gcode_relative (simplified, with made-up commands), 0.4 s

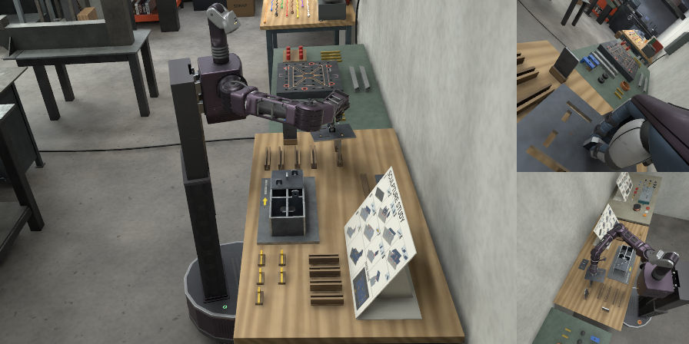R 457 -89 200, 2 1 -100, 15 99 2, 0, tips 12 32 104, 20 44 106, 5 45 105, -8 33 51, -17 32 46. Base. Camera -87 -1866 1246, 11 82 -56, 98 -18 -7

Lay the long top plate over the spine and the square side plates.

G91 G1 X-33.8 Y-6.4 Z0.2 A0.0 B-0.5 C20.1 S0.0
